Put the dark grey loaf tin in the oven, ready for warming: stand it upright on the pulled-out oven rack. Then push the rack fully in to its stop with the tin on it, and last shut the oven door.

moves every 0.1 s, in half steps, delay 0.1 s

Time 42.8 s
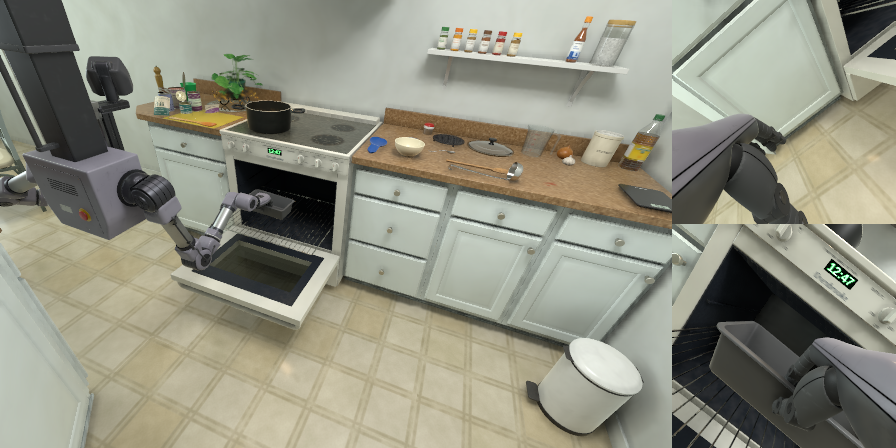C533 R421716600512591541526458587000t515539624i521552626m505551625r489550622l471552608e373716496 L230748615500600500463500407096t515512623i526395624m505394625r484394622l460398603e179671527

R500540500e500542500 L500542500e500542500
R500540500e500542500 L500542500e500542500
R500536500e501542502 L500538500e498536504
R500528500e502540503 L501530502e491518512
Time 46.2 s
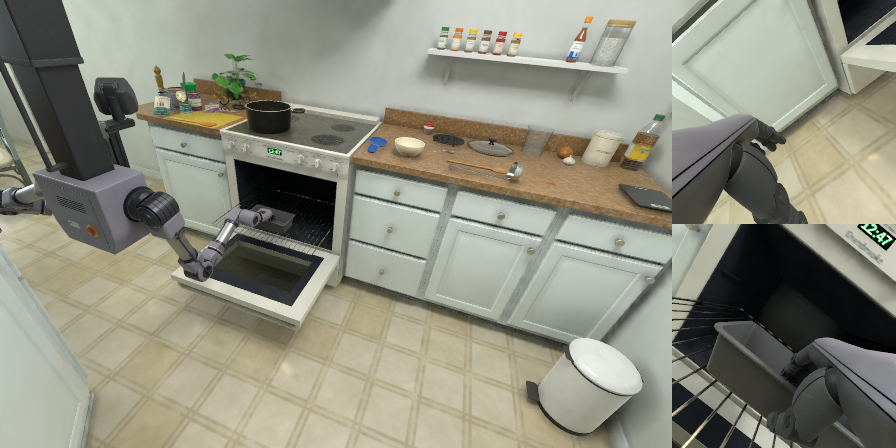C533 R422739602512591539526460588035t515521624i523572625m505571625r487568621l466573609e372730496 L230760615500600500463500407096t515512623i526395624m505394625r484394622l460398603e178681530

Rt500496500i500505500
Rl500501500
Rl500499500
hold
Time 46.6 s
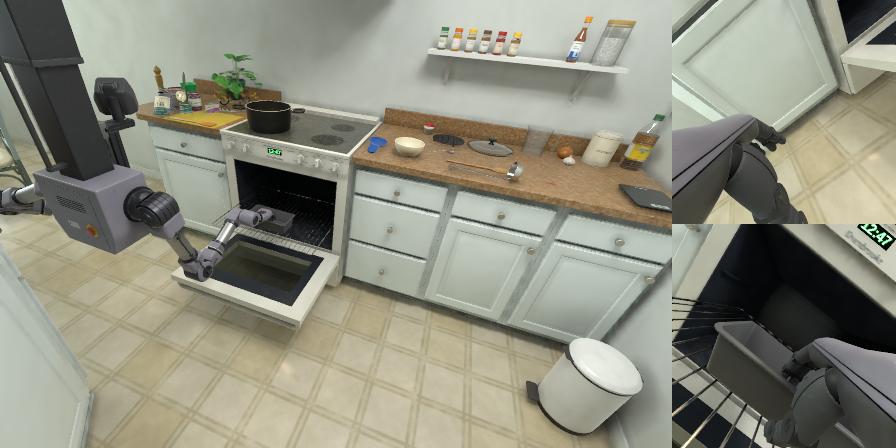C533 R422739602512591539526459588047t515515624i523578625m505578625r486577621l465579609e372730496 L230760615500600500463500407096t515512623i526395624m505394625r484394622l460398603e178681530

Rl500499500
hold
R500498500
hold
R499498498
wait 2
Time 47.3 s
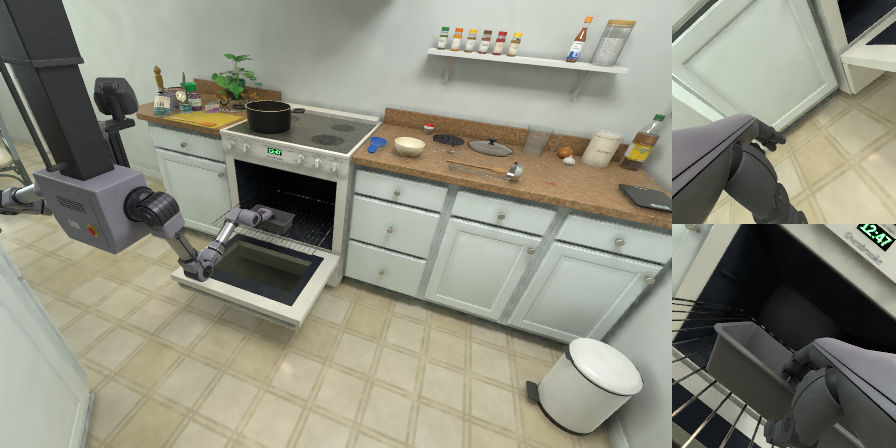C533 R422738602512591539526459588047t515515624i523578625m505578625r486577621l465579609e372730496 L230760615500600500463500407096t515512623i526395624m505394625r484394622l460398603e178681530

R499484498500502500500
R498460497502506499500
R493442485503510501500
R485440467498512501500
